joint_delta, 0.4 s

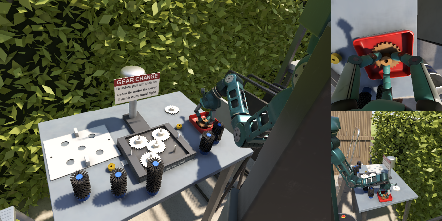R joints -22 22 94 40 -100 119, 454 230 28, 0 2 -100, 11 -99 -2, 27, tips 0 -23 152, 18 10 152, -19 11 152. Torso joints 662. Base. Camera -390 206 624, 79 22 -57, 33 -94 10

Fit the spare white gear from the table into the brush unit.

R500506508502490509527t500489500i513507500m488507500 B500500500
